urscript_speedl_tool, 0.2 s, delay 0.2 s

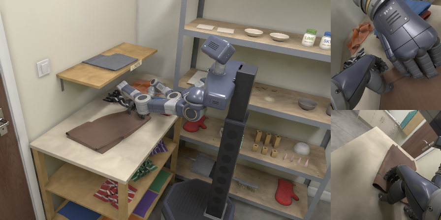R -63 1018 1640, -8 99 -13, -50 -15 -85, 44, tips 15 17 124, 21 77 125, 4 77 125, -13 78 122, -27 79 109. L -160 1019 1696, -5 99 -10, -46 -11 -88, 45, tips 15 -16 124, 21 -76 125, 4 -77 125, -13 -77 121, -28 -80 110. Base. Camera 1837, 4 50 86, 100 -7 0

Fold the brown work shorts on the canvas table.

speedl(in_tool([-0.001, 0.000, -0.002, 0.08, -0.01, 0.00]), a=5) # right
rq_move(132) # right
set_thumb([0.000, -0.005, 0.002]) # right
set_index([0.000, 0.000, 0.000]) # right
set_middle([0.000, 0.000, 0.000]) # right
set_ring([0.000, 0.000, 0.000]) # right
set_little([0.000, 0.000, 0.000]) # right
speedl(in_tool([-0.001, 0.000, -0.002, 0.05, 0.01, 0.00]), a=5) # left
rq_move(135) # left
set_thumb([0.000, 0.000, 0.000]) # left
set_index([-0.003, -0.005, -0.003]) # left
set_middle([0.000, 0.000, 0.000]) # left
set_ring([0.000, 0.000, 0.000]) # left
set_little([0.000, 0.000, 0.000]) # left
set_base([0.000, 0.000, 0.00])
